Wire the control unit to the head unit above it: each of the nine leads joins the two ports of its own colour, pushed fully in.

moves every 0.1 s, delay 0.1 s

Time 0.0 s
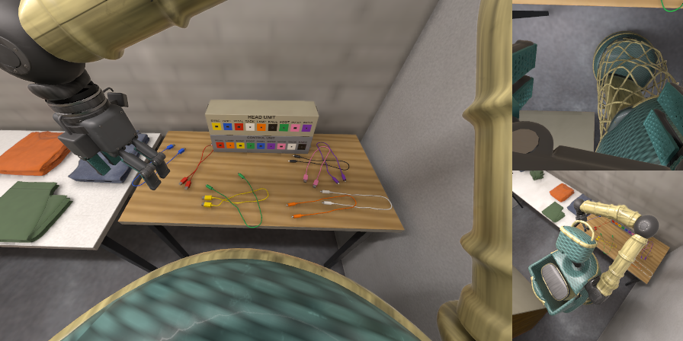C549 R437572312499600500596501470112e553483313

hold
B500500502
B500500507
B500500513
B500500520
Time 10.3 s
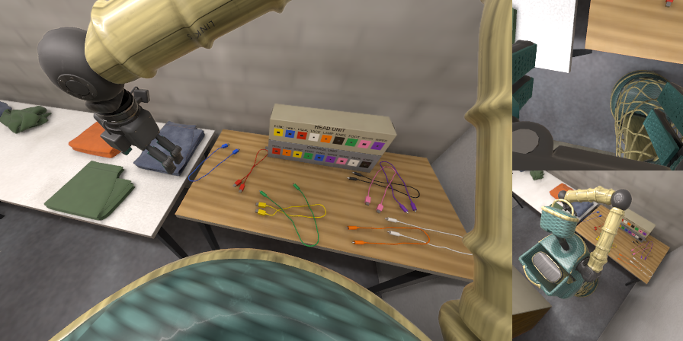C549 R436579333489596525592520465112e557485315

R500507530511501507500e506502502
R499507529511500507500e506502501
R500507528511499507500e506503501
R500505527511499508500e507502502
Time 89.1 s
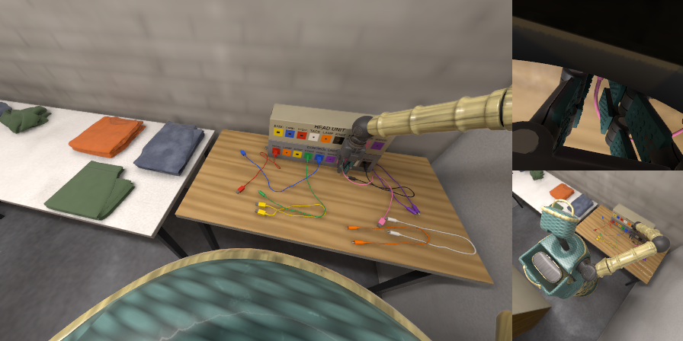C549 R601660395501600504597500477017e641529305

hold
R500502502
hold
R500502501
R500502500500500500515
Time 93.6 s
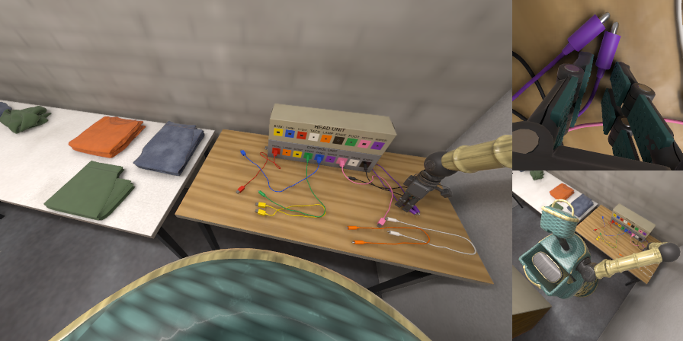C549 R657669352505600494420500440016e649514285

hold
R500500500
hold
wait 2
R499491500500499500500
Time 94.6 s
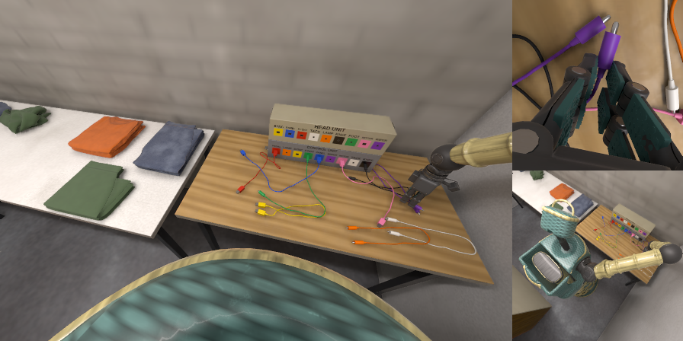C549 R656658351506600495429500430013e649509280

R466451486499467500500e496469465
R451468481500466499500e492473475
R442487477499466500500e490480487
R438503476499466500500e489487500
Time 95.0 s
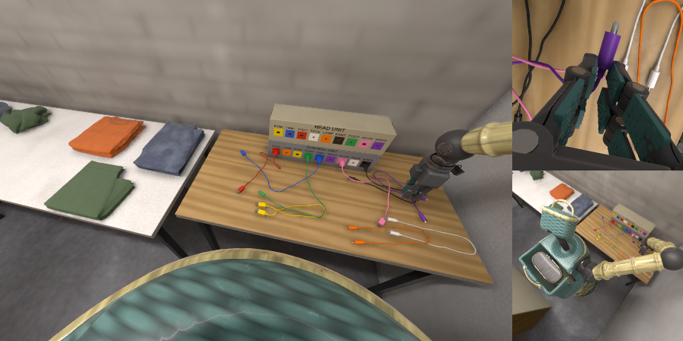C549 R640641345509600499471501404013e648496266

R438511478499465500500e488492510
R437514483499465501500e485495520
R435513492499466501500e482498528
R439507512500466501500e481503533
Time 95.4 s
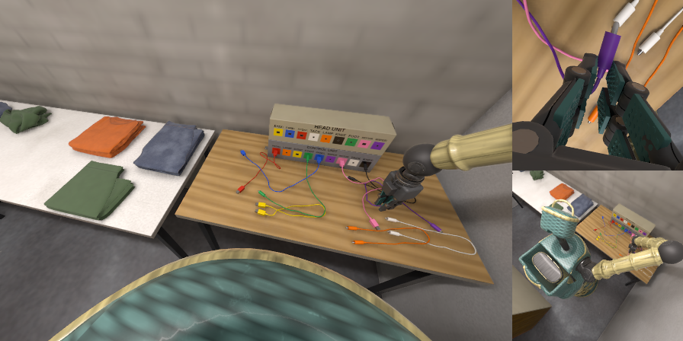C549 R613645337509600502523500403013e641491270

R446500532500466501500e484509534
R460492549500466501500e495515527
R474488559500465501500e503521522
R485486565500465501500e508526519
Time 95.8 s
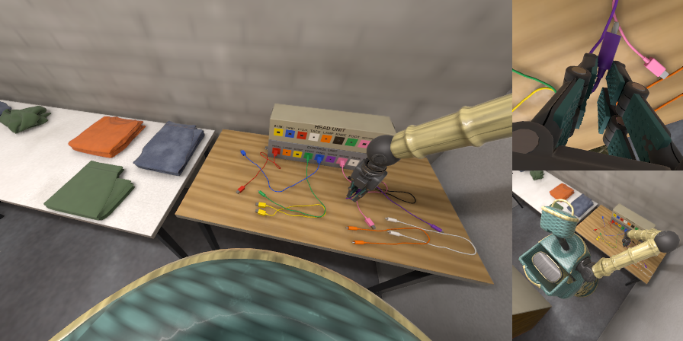C549 R593644352507600506568499427013e634494284

R490489567501466501500e508529521
R492499568501468501500e506534527
R494512564501472500500e500538534
R497530550502484500500e495538535
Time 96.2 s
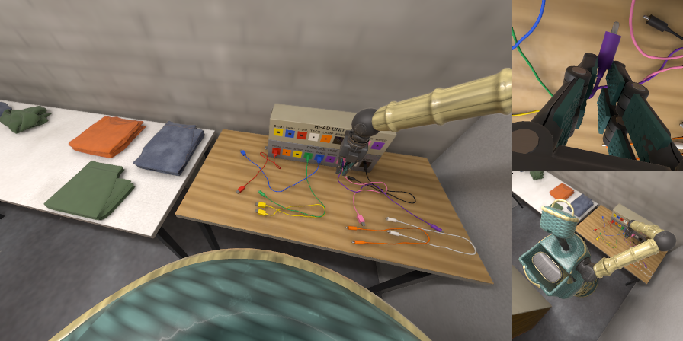C549 R588641380503600508595500468013e636506295

R499543533502495500500e492534532
R500538517e492524523
R501525507501500500500
R500512502
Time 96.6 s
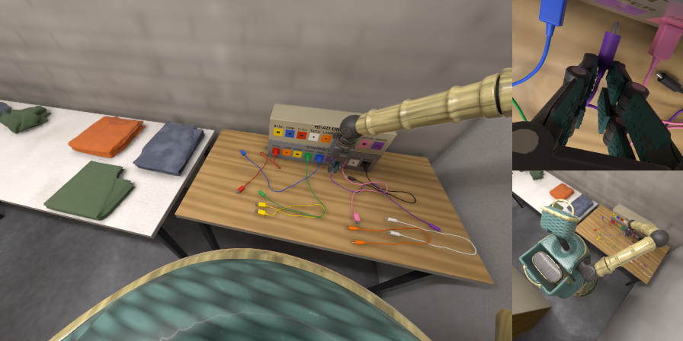C549 R587656392502600509598500478013e633520307

hold
hold
hold
hold
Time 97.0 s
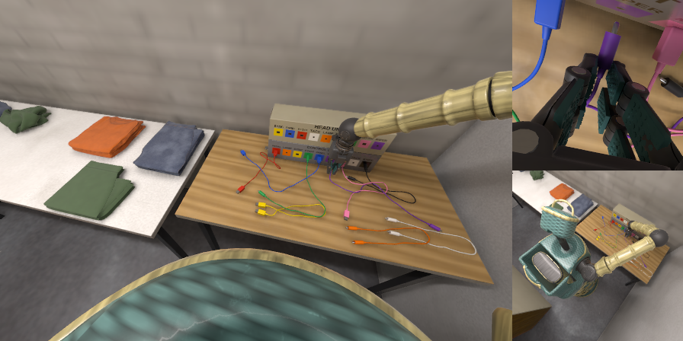C549 R587658393502600510598500478013e633522309

R500500500
hold
R501500500
hold
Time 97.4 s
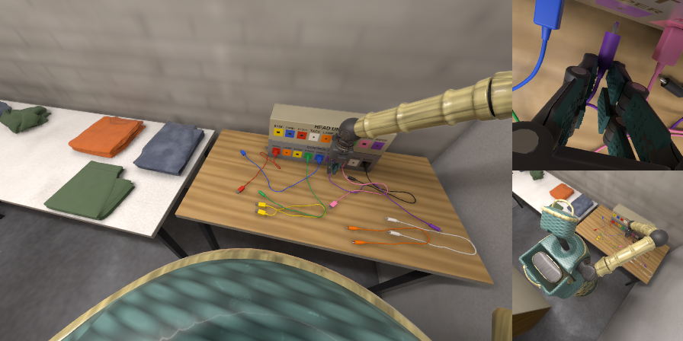C549 R588658393502600509597500478013e633522309

R500500500
hold
hold
hold
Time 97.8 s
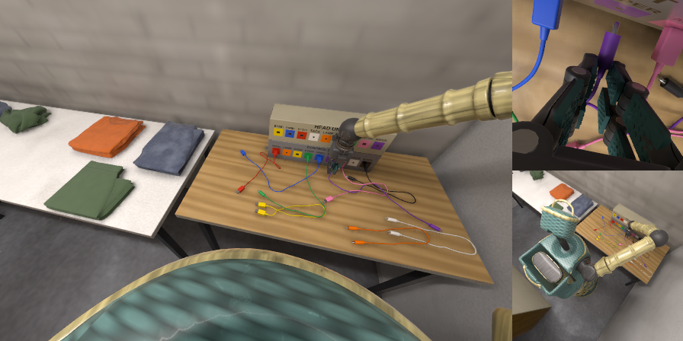C549 R588658393502600509597500478013e633522309

R498500502
R498499505
R499499506
R500499505
R501500505
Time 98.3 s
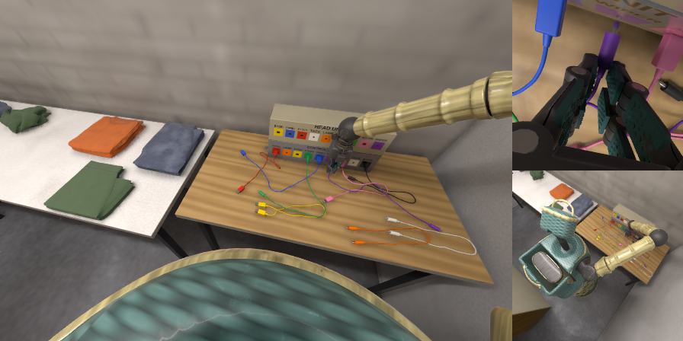C549 R587658394502600509597500478013e632523310

R501500506
R501500506
R501499507
R501500508
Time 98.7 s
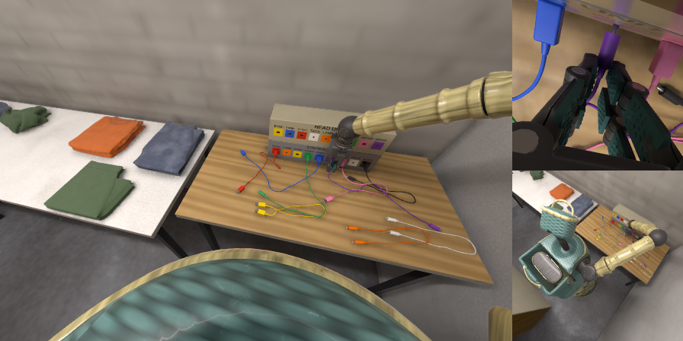C549 R588658396502600509597500478013e632524311

R502500509
R502500511
R502500512
R502500513
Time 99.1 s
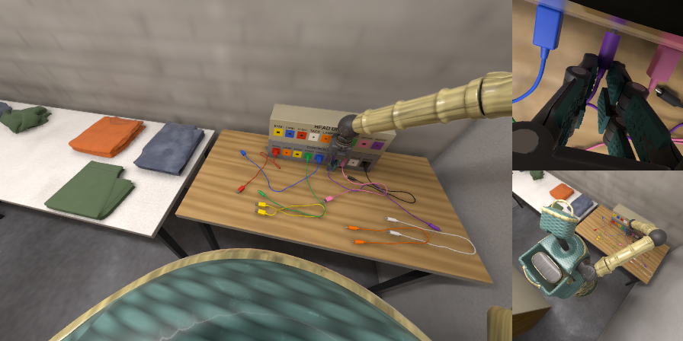C549 R588658398502600508597500478013e632524312

R503500513502500500500e502505501
R503500515
R503500517
R500502502500500500500
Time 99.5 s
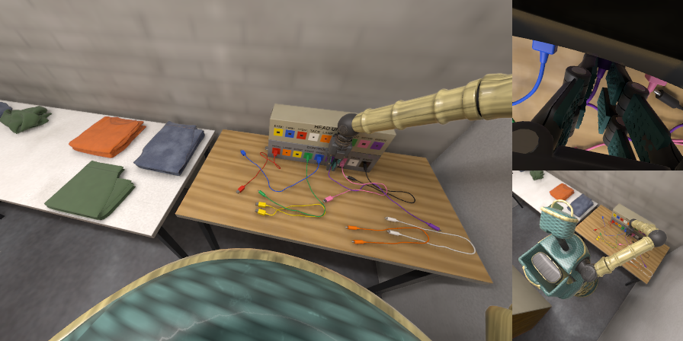C549 R589658399502600506597500477013e632526313

hold
hold
hold
hold
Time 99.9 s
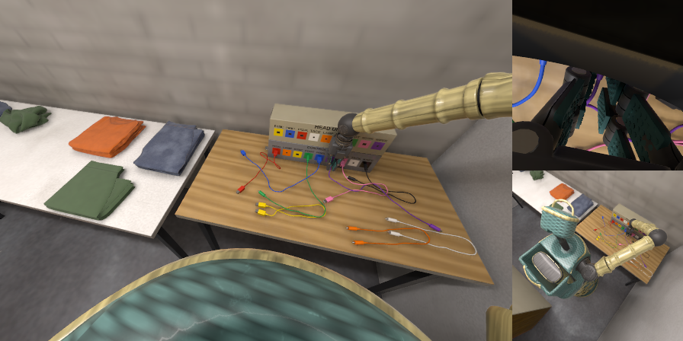C549 R589658398502600506597500477013e632525312

R500501501
R500501501500500500515
R500501500
hold
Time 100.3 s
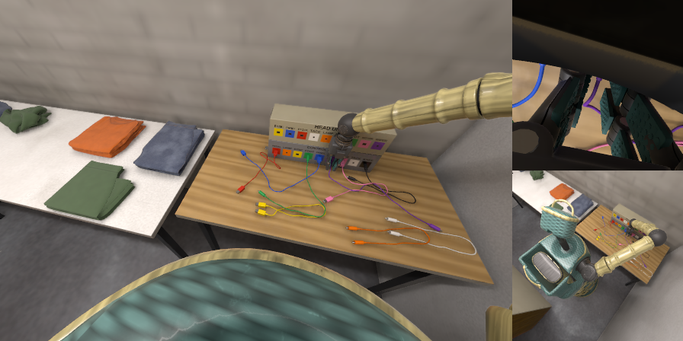C549 R589658398502600506597500477028e632525312

R499499498
R499496498
R498489497
R499480494e505488489
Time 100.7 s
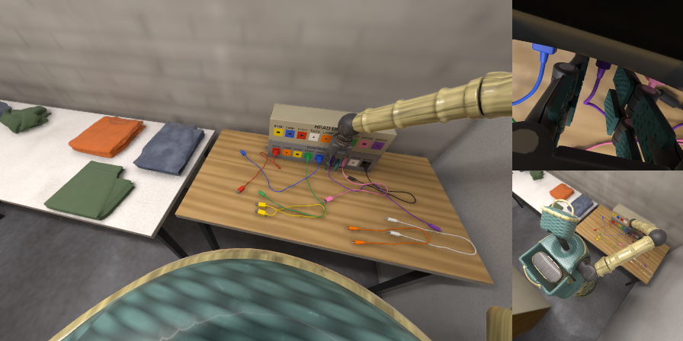C549 R588658398502600506597500477028e632525312

R504464488500499500500e512481478
R512451484500497500507e517475468
R521450485499485500500e525483464
R528458488498472500500
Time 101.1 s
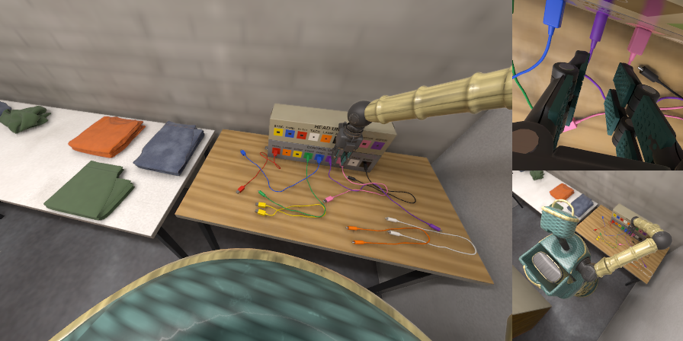C549 R592641393502600507598500482034e636517303

R530471492497462500500
R528479495497457500500e531520476
R527491496497455500500e529528482
R530502496497454499500e522525487
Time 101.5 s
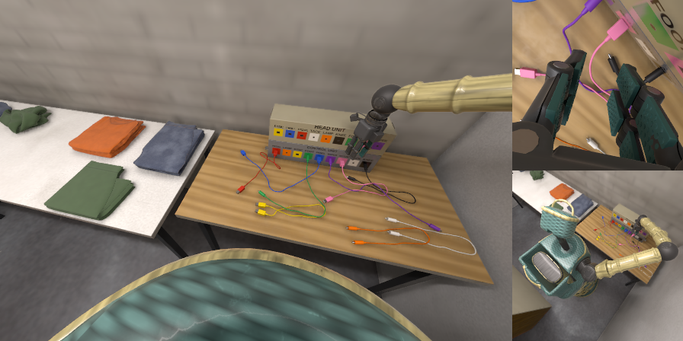C549 R604629389499600504592500539035e649519289

R526518496498456498500e516525494
R519536497498461498500e511527502
R513550497499472499500e506529509
R507557499500487499500e503528512
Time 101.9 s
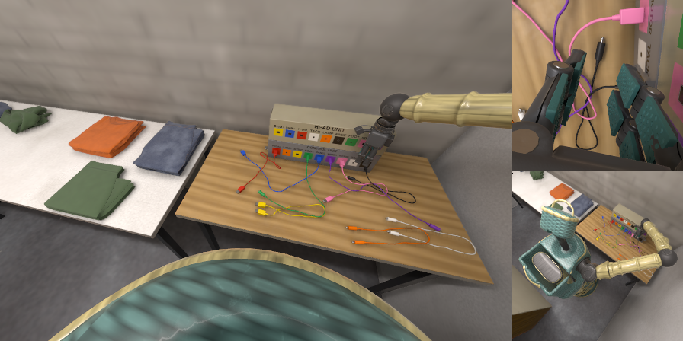C549 R614639388500600500553500585035e657530287

R503551499e500524513
R501536499500500500500
R499519499
R499507500
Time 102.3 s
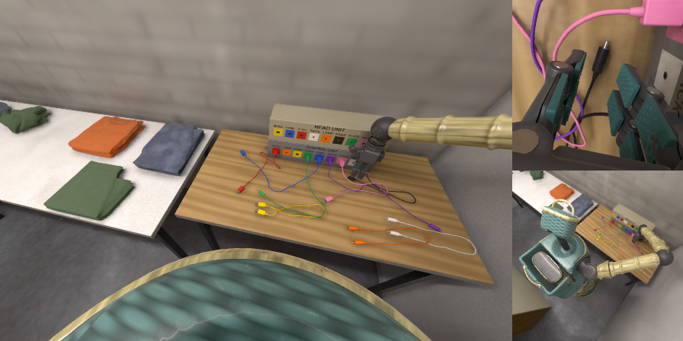C549 R616659387500600499547501588035e657541291

hold
hold
hold
R501502499500500500487
R502505498500501500500
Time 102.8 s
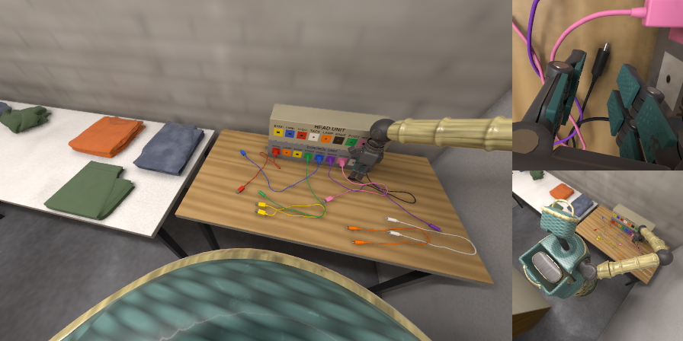C549 R616660387500600500547500588035e657541292

R504510497501502500500
R505514497501503500500
R504516498
R501516500e500510504
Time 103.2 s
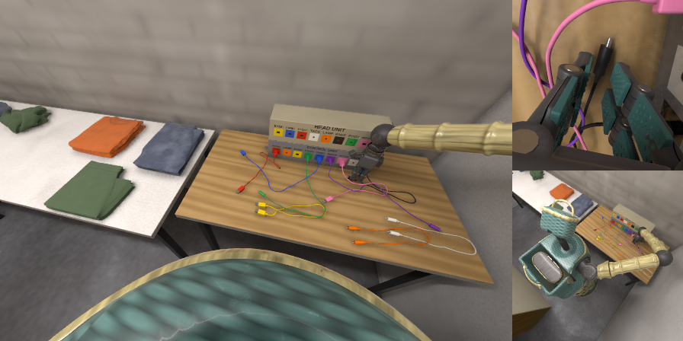C549 R618665386500600500550500587022e658543292

R499513500e500510504
R499508500
hold
hold
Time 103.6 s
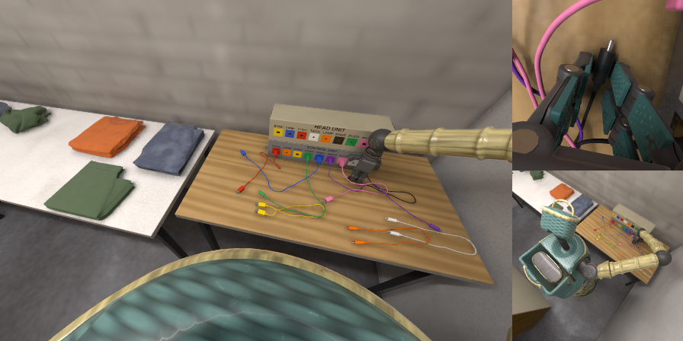C549 R618670386500600500550500587022e658546293

R499501500500500500478
hold
hold
R500500500
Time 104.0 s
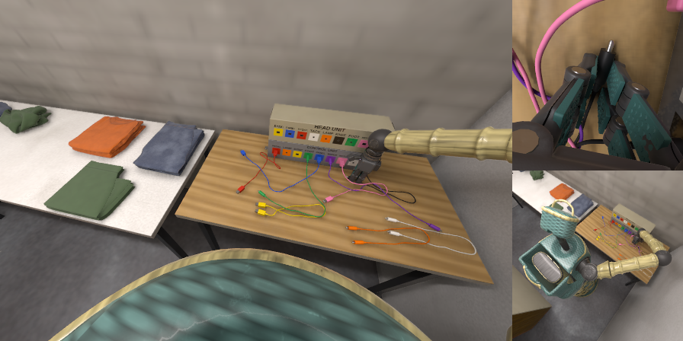C549 R618670386500600500550500587013e658546293

hold
hold
R500492500
R500481500
R499463500e502483490
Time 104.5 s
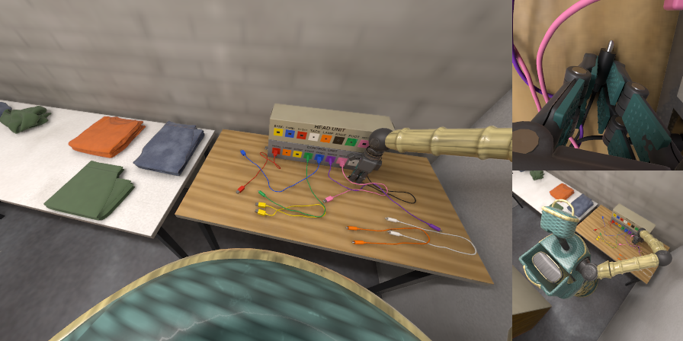C549 R618667386500600500550500587012e658546293

R497448500e503477485
R494437499e501471484
R491434498499504500500e499469484
R483437497499517500500e494467488
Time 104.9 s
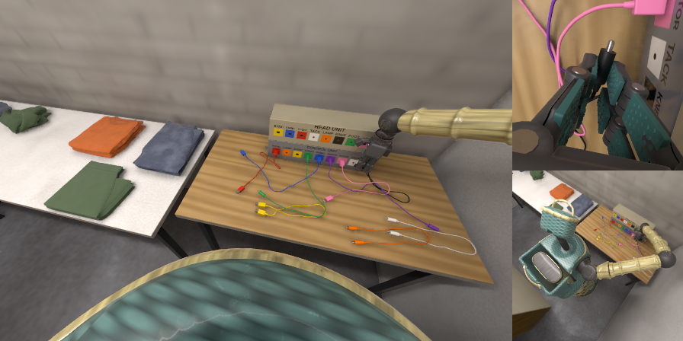C549 R617644386500600501551499586012e659536287

R475443496499531500500e489464492
R465454493500540500500e483463498
R456465493500544500500e478464505
R449481500500544500500e471470517
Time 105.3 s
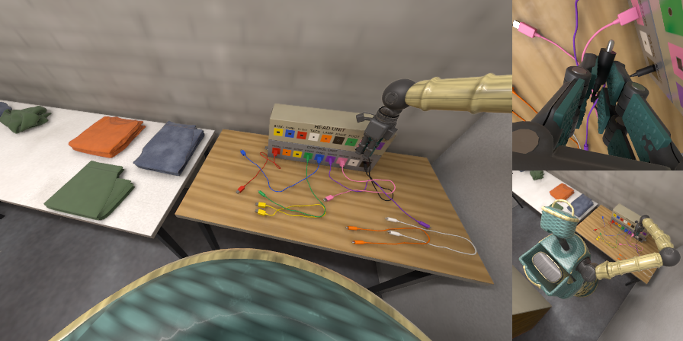C549 R605622383500600501585499553012e655520283

R450497510500543500500e465477528
R468516523500541501500e467491534
R488525532500536501500e474504534
R500524527501523501500e484510526
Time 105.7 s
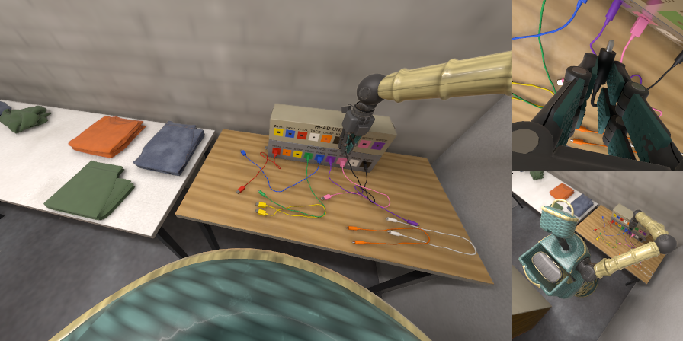C549 R588621388501600501600499500012e641511293

R504516518501510500500e493510515
R503507509e498506506
hold
hold
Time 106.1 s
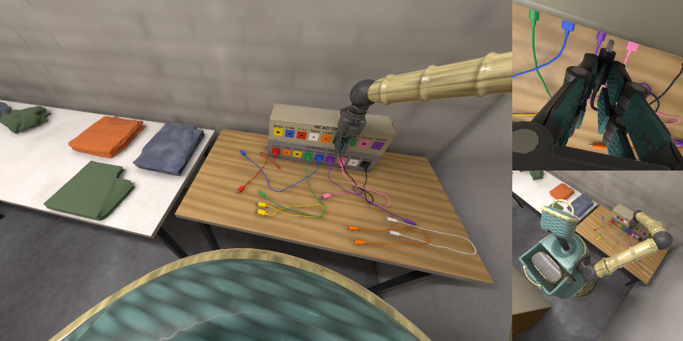C549 R588629397500600501598500478012e636514301

hold
hold
R499499502500501500500
R499499504
R499499506500501500500
